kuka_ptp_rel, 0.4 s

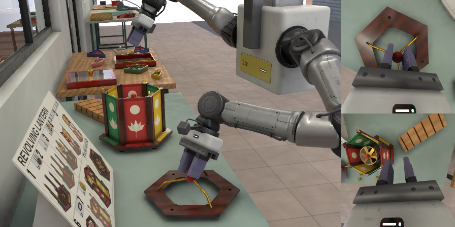R joints 139 54 -120 128 -92 71 72, 466 -240 321, 52 -1 -85, -1 -100 0, 27. L joints 49 68 -61 128 -139 84 78, 471 352 79, 50 20 -84, 36 -93 0, 25. Torso joints 225. Base. Camera 768 1149 548, -28 -90 -35, -95 31 -3

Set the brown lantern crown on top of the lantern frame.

R: PTP_REL {A1 -0.02, A2 0.12, A3 -0.07, A4 0.04, A5 -0.10, A6 0.01, A7 -0.08}
L: PTP_REL {A1 9.30, A2 -1.21, A3 5.37, A4 2.95, A5 11.65, A6 7.33, A7 -7.30}
L: GRIP(0.0)
